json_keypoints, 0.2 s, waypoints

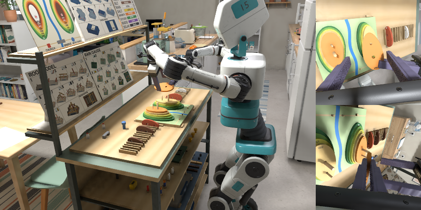R 439 -48 1058, 30 79 -54, 4 55 83, 9. L 483 10 1086, -3 -49 -87, -5 -87 50, 93. Base. Camera 8 1482 1574, 30 -88 -38, -95 -31 -4
{"right": {"points": [402.2, -141.9, 1122.4, 438.1, -55.5, 1046.0, 439.2, -39.6, 1069.9]}, "left": {"points": [487.3, 69.3, 1190.2, 480.4, -39.2, 1114.1, 486.2, 59.1, 1057.9]}, "base": [0.0, 0.0, 0.000]}

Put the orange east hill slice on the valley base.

{"right": {"points": [402.3, -128.2, 1121.2, 439.0, -35.5, 1053.7, 439.6, -25.3, 1071.0]}, "left": {"points": [487.2, 69.3, 1190.4, 480.3, -39.2, 1114.3, 486.1, 59.1, 1058.1]}, "base": [0.1, -0.1, 0.000]}
